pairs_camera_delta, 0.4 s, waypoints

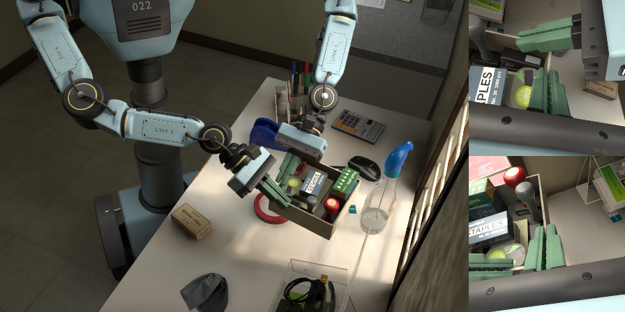R 109 102 1024, 72 69 4, -54 61 -58, 2. L 111 54 1067, -45 89 -7, -83 -39 39, 2. Camera 1004, 1 -71 -71

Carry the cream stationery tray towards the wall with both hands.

R: position x=+19 y=+31 z=-56 rotation rx=-0.2 ry=+2.9 rz=+3.0 grip=-2 | L: position x=+26 y=+21 z=-66 rotation rx=-0.8 ry=+3.3 rz=+2.8 grip=-2
